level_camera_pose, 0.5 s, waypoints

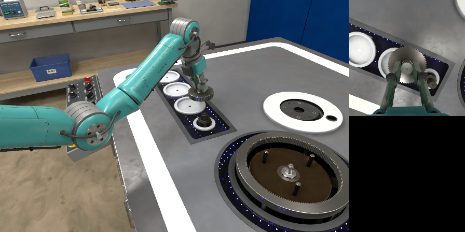R 78 429 795, 24 94 24, 70 0 -71, 25. Camera 538, -3 58 82, 100 5 0
R519607449524594524570500429025

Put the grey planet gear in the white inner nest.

R509617454523594525573500432000
